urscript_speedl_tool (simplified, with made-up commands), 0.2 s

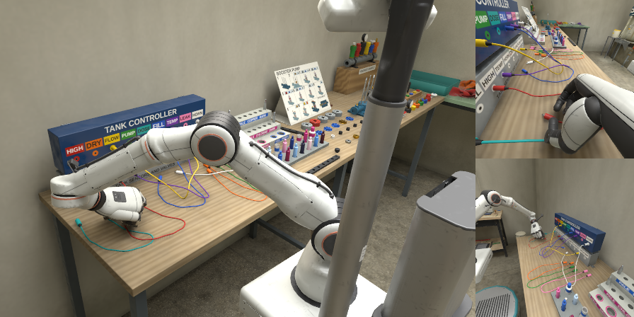R -331 730 970, -20 86 47, 91 -1 42, 7, tips 24 46 154, 25 86 156, 9 62 105, -14 57 94, -30 56 84. Base. Camera 746, 3 46 89, 100 -6 0

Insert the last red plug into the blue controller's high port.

speedl(in_tool([-0.021, -0.004, 0.063, 0.00, 0.00, 0.00]), a=5)
rq_move(247)
set_thumb([0.000, 0.004, -0.001])
set_index([0.000, 0.003, 0.005])
set_middle([0.001, -0.002, 0.002])
set_ring([0.000, 0.006, 0.000])
set_little([-0.002, 0.000, 0.005])
set_base([0.000, 0.000, 0.00])
